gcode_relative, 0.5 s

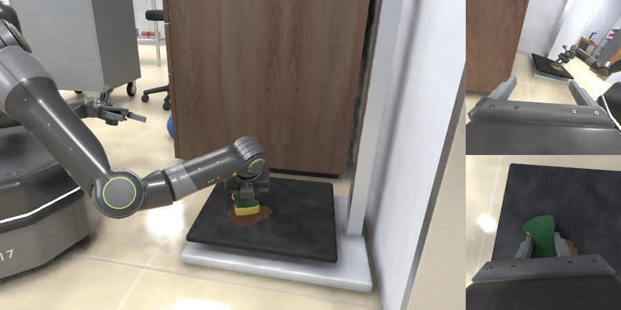R 577 -353 104, 27 43 -86, 84 -54 -1, 42. L 438 199 207, 49 -87 -7, -82 -48 31, 110. Camera 115 -1035 600, 48 78 -41, 85 -53 0

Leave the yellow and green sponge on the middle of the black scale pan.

T1 G91 G1 X59.0 Y-39.0 Z-0.7 A0.0 B0.0 C0.0 S39.9
T2 G91 G1 X0.0 Y-0.3 Z0.3
